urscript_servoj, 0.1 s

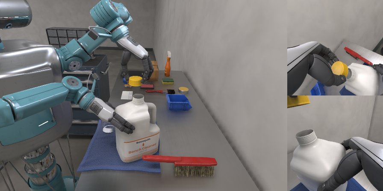R joints 94 -14 -95 92 -149 75 -32, 432 257 1084, 18 72 -67, 97 -25 -1, 96, tips 15 -16 121, 21 108 122, 4 107 125. L joints -20 128 53 115 92 -87 83, 448 301 1246, 0 0 -100, -85 -52 0, 41, tips 16 -17 124, 21 -72 125, 4 -73 125. Torso joints 340. Camera 827 -55 1456, -61 64 -47, 71 70 3
servoj([1.6423, -0.2404, -1.6625, 1.6072, -2.6059, 1.3150, -0.5540]) # right
rq_move(0) # right
set_thumb([0.015, -0.016, 0.121]) # right
set_index([0.021, 0.108, 0.122]) # right
set_middle([0.004, 0.107, 0.125]) # right
servoj([-0.3488, 2.2401, 0.9166, 2.0157, 1.6142, -1.5210, 1.4519]) # left
rq_move(147) # left
set_thumb([0.016, -0.017, 0.124]) # left
set_index([0.021, -0.072, 0.125]) # left
set_middle([0.004, -0.073, 0.125]) # left
set_torso([0.340])

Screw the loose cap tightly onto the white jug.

servoj([1.6420, -0.2431, -1.6652, 1.6041, -2.6102, 1.3171, -0.5519]) # right
rq_move(6) # right
set_thumb([0.013, -0.007, 0.123]) # right
set_index([0.021, 0.102, 0.124]) # right
set_middle([0.005, 0.097, 0.127]) # right
servoj([-0.3485, 2.2364, 0.9160, 2.0157, 1.6121, -1.5200, 1.4498]) # left
rq_move(186) # left
set_thumb([0.016, -0.033, 0.121]) # left
set_index([0.021, -0.065, 0.124]) # left
set_middle([0.004, -0.068, 0.124]) # left
